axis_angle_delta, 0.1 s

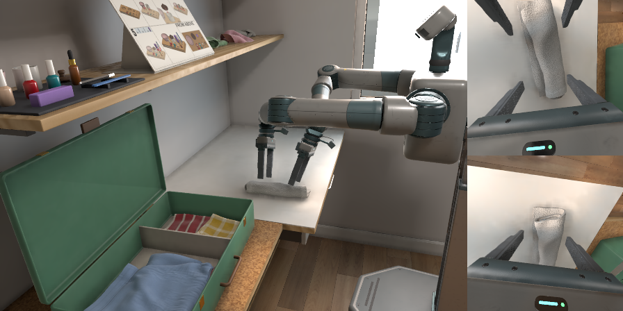R 524 131 52, 25 34 -90, -11 94 32, 110. L 657 142 57, -9 37 -92, -11 92 38, 112. Base. Camera 38 1424 738, 48 -79 -38, -87 -49 -7

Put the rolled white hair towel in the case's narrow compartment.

right position: 0.0 0.1 -0.1; rotation: -0.99 -0.11 0.00 3.2; gripper: 11.3
left position: -0.1 0.3 -0.3; rotation: -0.99 -0.12 0.00 4.7
base: 0.0 0.0 0.0
